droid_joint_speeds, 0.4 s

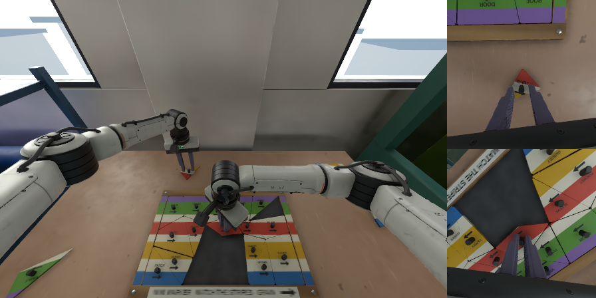R joints 69 15 -90 104 -111 90 137, 356 -5 37, -1 -1 -100, 75 66 -1, 11. L joints 81 15 -98 45 91 -76 -141, 611 165 35, 0 0 -100, -13 99 0, 31. Torso joints 389. Base. Head 0 42. Camera 154 1 565, 74 0 -67, 0 -100 0

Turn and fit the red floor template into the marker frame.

[-0.02, 0.00, -0.01, -0.04, -0.02, -0.03, -0.04, 1.00, -0.05, -0.02, 0.00, -0.04, -0.02, 0.04, -0.02, 0.75, 0.000, 0.000, 0.000, 0.000, 0.00, 0.00]
